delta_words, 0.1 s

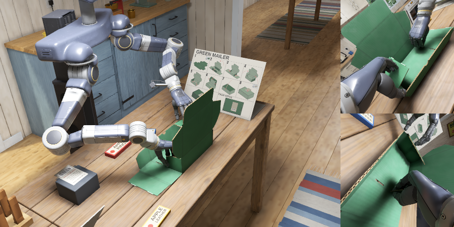R -61 933 1181, 21 96 -17, 62 0 79, 0, tips 15 41 123, 20 52 126, 4 53 124, -12 55 120, -27 55 109. L 3 857 1405, 5 98 -19, -46 19 87, 67, tips 15 -9 125, 21 -90 126, 4 -91 125, -12 -94 121, -28 -95 107. Base. Camera 959, -3 50 86, 100 6 0

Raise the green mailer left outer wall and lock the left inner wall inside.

R left 2 down 11 near 3 tipleft 1t505532483i499478489m501491495r500498499l500498500 L left 4 down 3 away 2 tipnear 2 ccw 2 tipright 1 open 17t500510499i500491499m500498500r500500500l500500500 B500500500
